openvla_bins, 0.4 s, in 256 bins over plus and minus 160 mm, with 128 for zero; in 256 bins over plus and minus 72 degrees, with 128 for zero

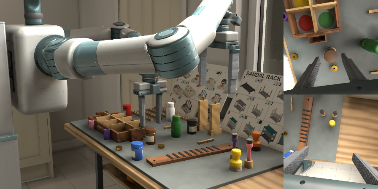R 230 -27 1171, 2 98 22, 48 18 -86, 128. L 36 110 1530, 1 98 21, 86 -12 50, 62. Base. Camera 541, -1 -98 -22

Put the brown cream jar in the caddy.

128 128 128 128 128 128 255 128 147 132 128 128 128 124 128 128 128
